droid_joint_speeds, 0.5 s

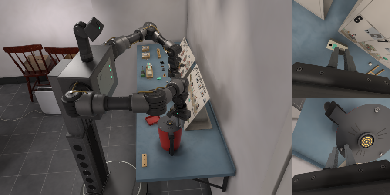R joints 92 -1 -103 75 -79 5 103, 544 -17 193, 0 -1 -100, -89 45 0, 19. L joints 95 63 -122 95 -62 0 -23, 459 503 123, 0 0 -100, 58 -82 0, 16. Torso joints 832. Base. Camera 623 -1080 1219, -19 77 -61, 98 19 -7

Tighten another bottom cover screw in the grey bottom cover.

[0.30, -0.02, -0.26, 0.18, 0.26, 0.31, -0.10, 0.83, 0.01, 0.00, 0.00, 0.01, 0.00, 0.00, 0.00, 0.92, -0.002, 0.000, 0.000, 0.000]
